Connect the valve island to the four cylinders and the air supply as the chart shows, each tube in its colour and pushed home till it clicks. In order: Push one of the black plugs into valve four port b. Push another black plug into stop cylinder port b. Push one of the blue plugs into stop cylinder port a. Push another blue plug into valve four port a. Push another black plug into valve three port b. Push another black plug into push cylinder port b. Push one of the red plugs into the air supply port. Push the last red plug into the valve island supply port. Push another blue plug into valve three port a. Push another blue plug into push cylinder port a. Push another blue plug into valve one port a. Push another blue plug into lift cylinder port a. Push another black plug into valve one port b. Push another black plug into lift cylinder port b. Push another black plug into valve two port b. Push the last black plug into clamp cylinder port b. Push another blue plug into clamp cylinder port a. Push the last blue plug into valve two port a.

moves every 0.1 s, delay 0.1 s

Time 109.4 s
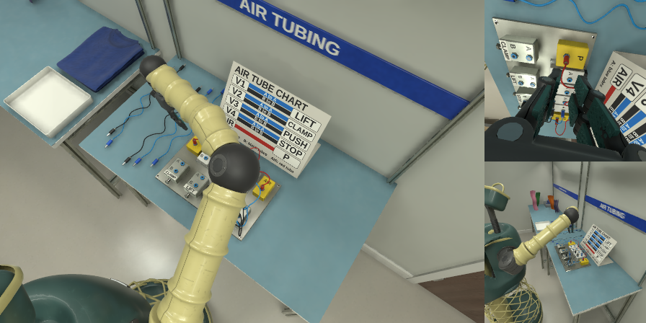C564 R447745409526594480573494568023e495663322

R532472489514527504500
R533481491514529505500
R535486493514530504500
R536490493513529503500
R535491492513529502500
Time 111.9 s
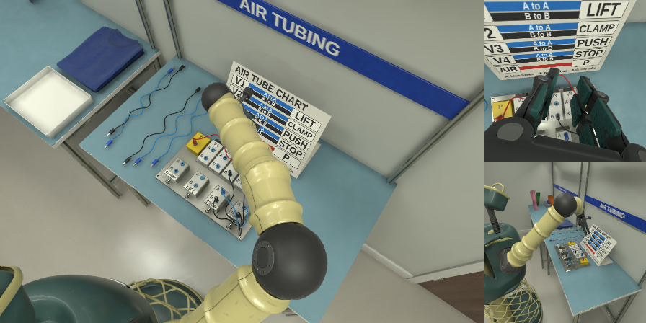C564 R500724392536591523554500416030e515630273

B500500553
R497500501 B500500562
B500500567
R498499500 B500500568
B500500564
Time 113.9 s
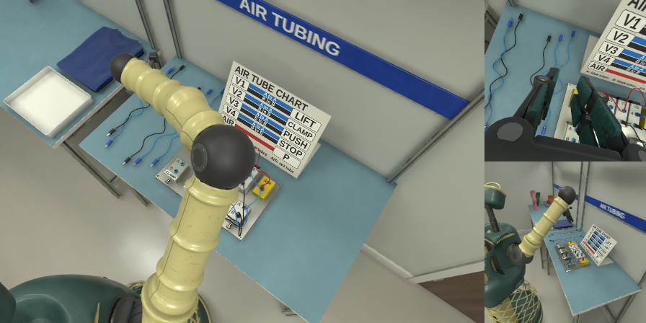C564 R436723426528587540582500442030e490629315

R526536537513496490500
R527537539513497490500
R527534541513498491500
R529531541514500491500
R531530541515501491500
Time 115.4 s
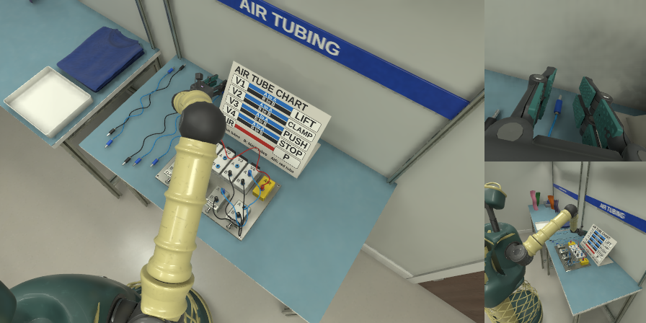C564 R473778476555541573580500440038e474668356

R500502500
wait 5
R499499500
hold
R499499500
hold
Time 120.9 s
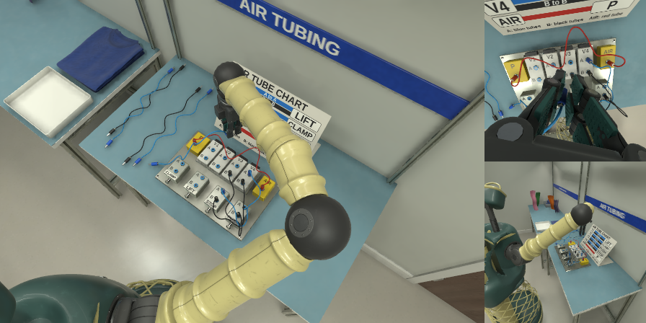C564 R492733386491599486544492411012e540651283

R512552491496505519500
R507551497499502515500
R503543500500501509500
R500532501501500505500
R499517501
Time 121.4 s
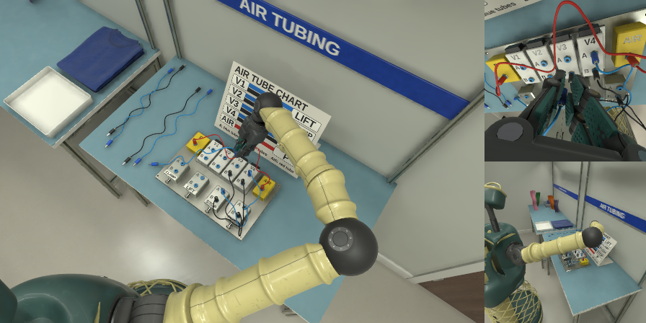C564 R497757383464592483540499408012e552670282

R499507500
hold
hold
R499500500
hold
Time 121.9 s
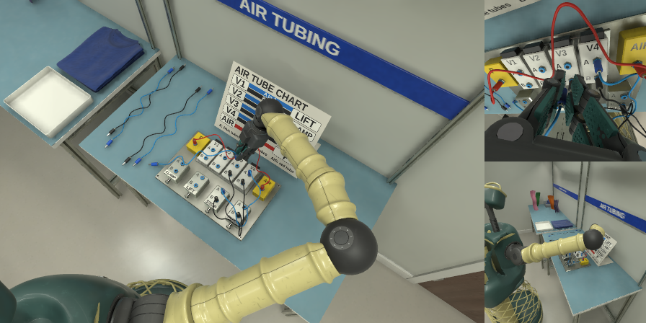C564 R497761383462591484540500408012e553672283

hold
hold
R500506500
R501514500
R501518500
R500518500500500501500
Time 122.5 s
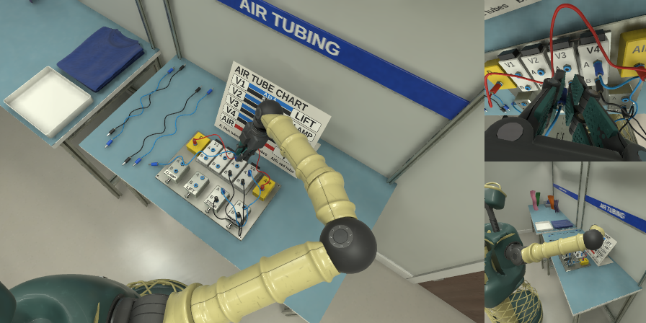C564 R498765383463591484540500408012e554673284

R500515500
R500511500
R499508500
R499507499
R499505500
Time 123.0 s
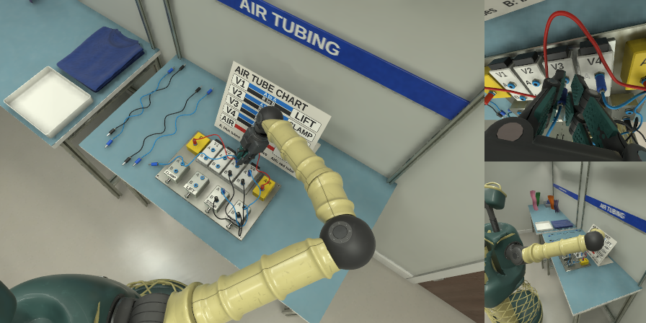C564 R498773383462591484540500408012e554676286

R499504500
R500503500
R500501500500500499500
hold
hold
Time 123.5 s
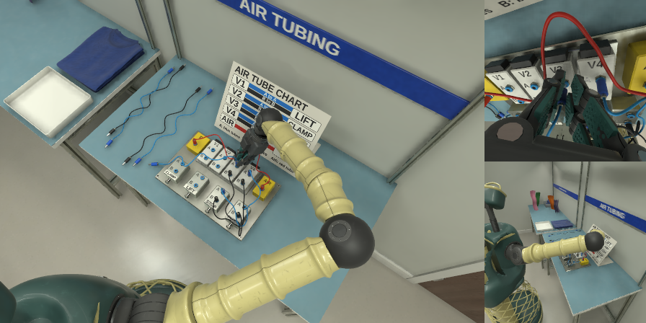C564 R498774383462591483540500408012e554676287

R500504500
R500507500
R499510500
R499510500
R500510500
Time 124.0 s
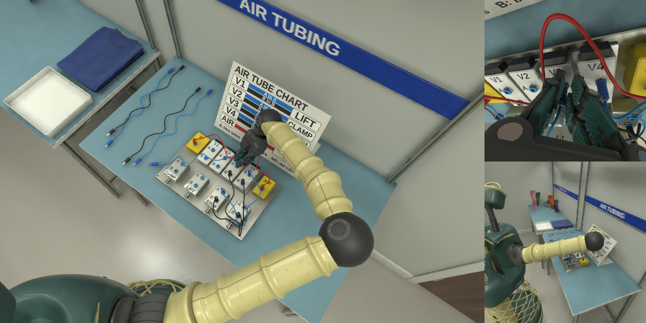C564 R498776383462591483540500408012e554677287

R500509500
R500508500
hold
hold
R499503499
R499500499500500499514
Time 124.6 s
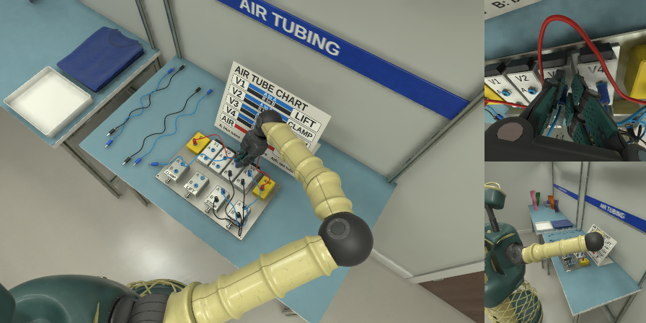C564 R498777383461591483540500408012e554678288

R499499499500500499510
hold
hold
R499498500
R501493501
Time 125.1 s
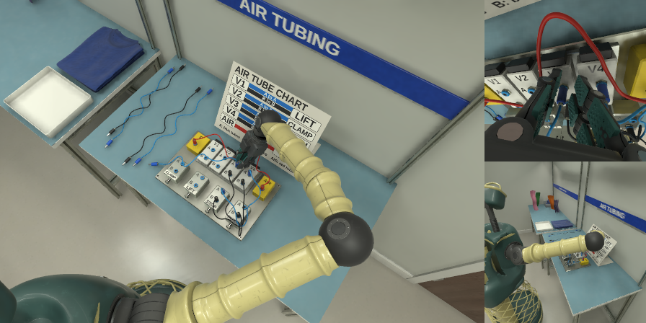C564 R498777383462591483540500408023e554677287

R502484501
R502466501502499502500
R502449501503498503500
R500440500504495504500e508502480
R495437500506492505500e515521482
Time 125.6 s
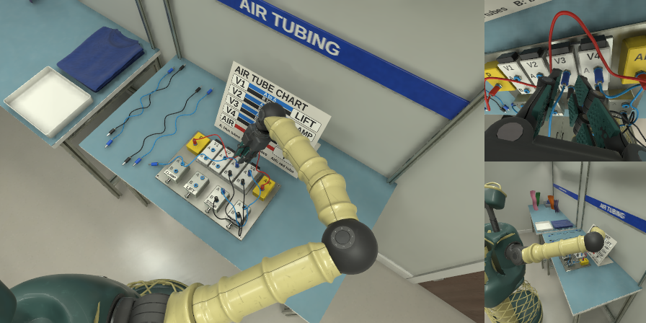C564 R499763383460590485541503409023e555675282

R490438500508487505500e516529488
R487441499511482505500e510522496
R482450500513476504500e501504502
R478460502515472503500e496494506
R474470503516470502500
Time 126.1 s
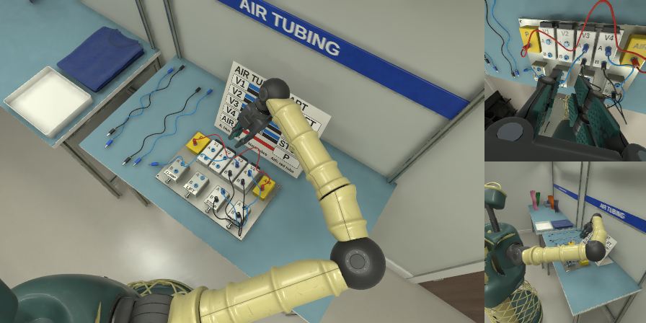C564 R494732383456589490564522426023e560683277

R472481503516469502500
R471489502516469503500
R470494502516469504500
R466498502515470505500
R459500503514470505500
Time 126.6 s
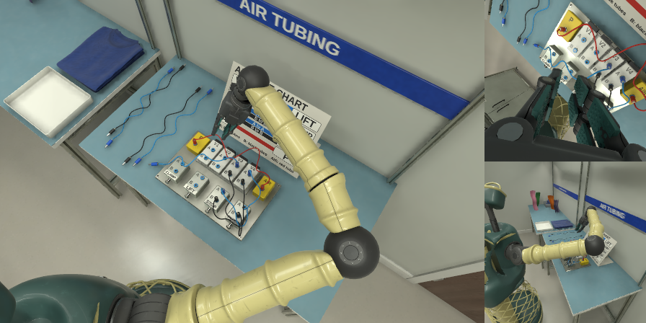C564 R480722385458590492590540482023e557680282

R452502503514470505500
R448505502514470505500
R446508502514471505500
R445511502514472505500
R445514502514473505500
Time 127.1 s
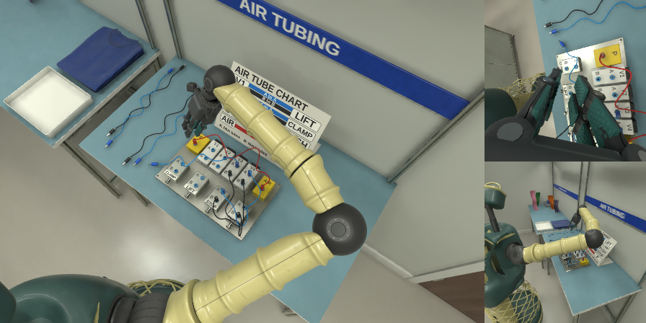C564 R451724387455589491576543548023e549676298

R445519501514473506500
R448525501515473507500
R454532502516474507500
R462540501516475508500
R468547500516476508515
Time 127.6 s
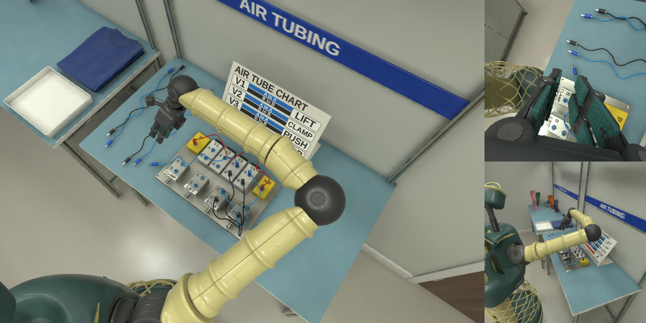C564 R427736388451587491541531586023e542678311

R476554500516477509500
R483557500516480509500
R489556499513483509500
R492553499510487507500
R494544499507492505500
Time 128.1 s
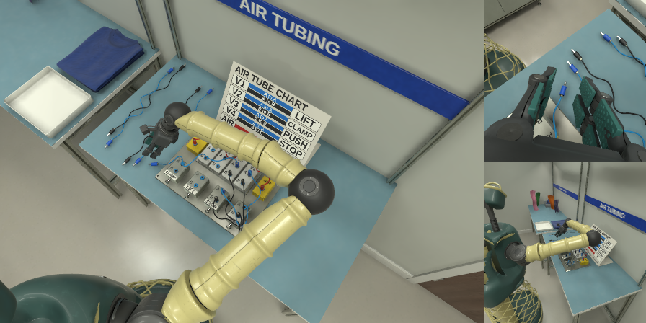C564 R414766388441581493496506600038e542698323

R495532499504496503500
R496518499502498501500
R498509500
R499503500
hold
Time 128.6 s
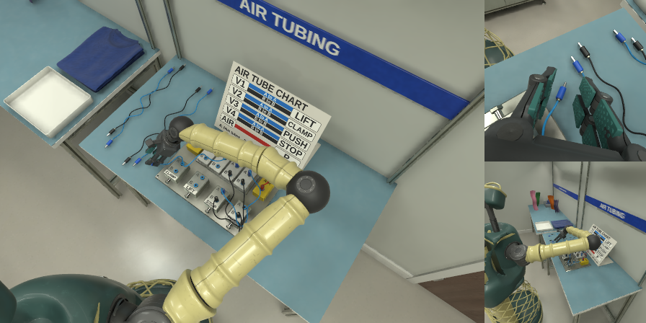C564 R412778388439579493489500599038e542703325

hold
hold
R498505500500504500492
R497510500500507500490
R496515499500510500500
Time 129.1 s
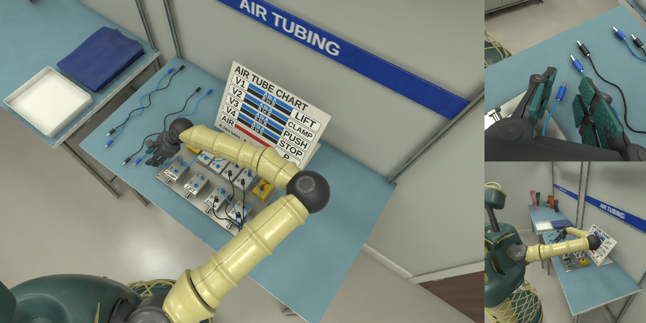C564 R411781388439579497495500600027e542703325

R496517500500511500497
R497518500500508500500
R498515500
R499512500500501500500
R500508500
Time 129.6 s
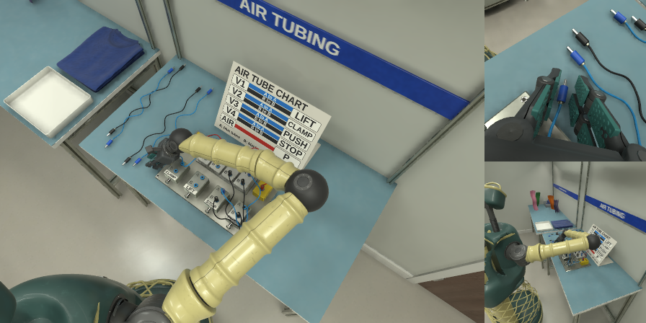C564 R410789388438579503506501600024e541704326

R500504499
R500502499500500500503
R500502499500500500497
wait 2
R500502500500500500490
R500502500500500500490
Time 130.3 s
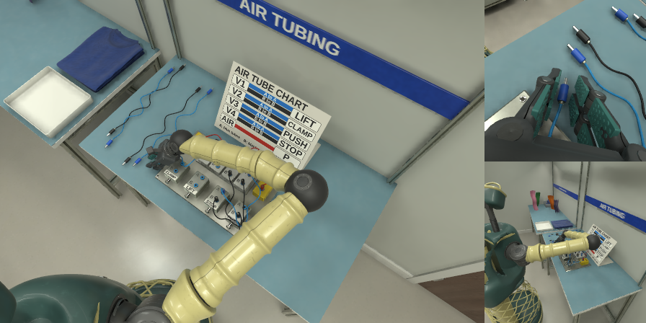C564 R410790388438578504506500600024e541704326

R500502500500500499478
hold
R500501500500500500500
hold
hold
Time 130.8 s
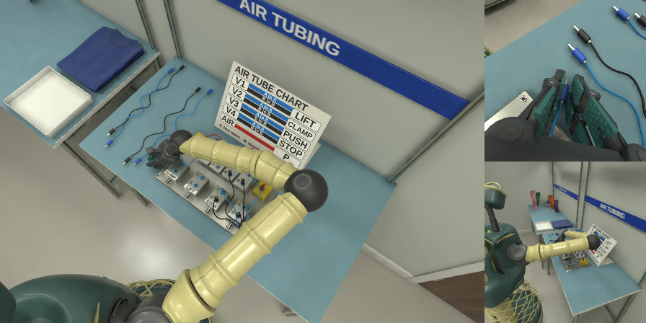C564 R410790388438579504506500600012e541704326

hold
R500495500500500499500
R500485500500501498500
R503467497500503494500
R506452494500506489500
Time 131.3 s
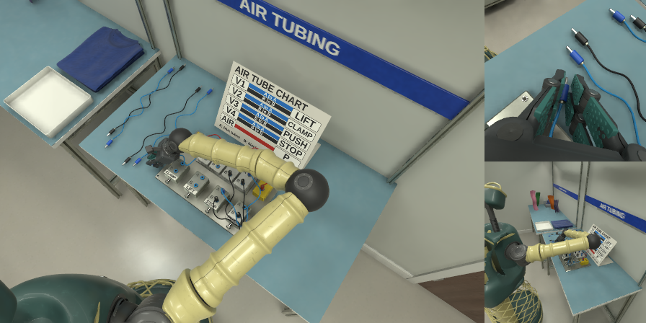C564 R411783388441581505509500600012e541699324

R509445492500510484500e495458488
R512444490499512481500e491457488
R517445489497515479500
R520446487496518478500
R525449485494520477500
